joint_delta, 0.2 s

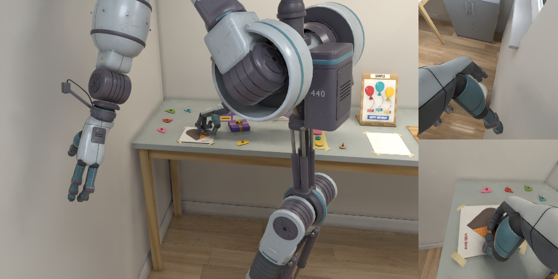R joints 21 62 -39 110 51 -38 44, 566 -285 5, -3 40 -92, 100 4 -1, 1, tips 25 43 133, 27 73 135, 9 56 80. L joints 146 -7 142 143 147 8 170, 364 513 272, 58 18 -80, 75 -51 42, 119, tips 21 14 152, 30 -130 154, 6 -130 154. Torso joints 568. Base. Camera -440 938 788, 56 -69 -45, -79 -62 -2

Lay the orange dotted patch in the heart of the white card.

R500500500500500500500505t500496500i499504500m500500500 B500500500
